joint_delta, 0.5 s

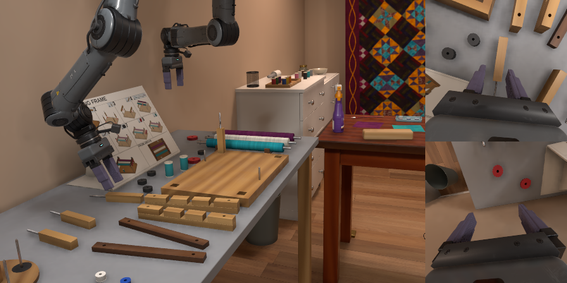R joints -1 0 28 95 4 -94 -31, 381 -430 1037, 0 0 -100, 0 100 0, 94. L joints -2 19 -15 61 -69 -59 82, 204 259 856, -39 -9 -92, -16 99 -3, 46. Torso joints 747. Base. Camera -554 1149 1262, 42 -87 -26, -90 -42 -6

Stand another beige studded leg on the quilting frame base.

R500500501500500500500500 L514496504476496486512500
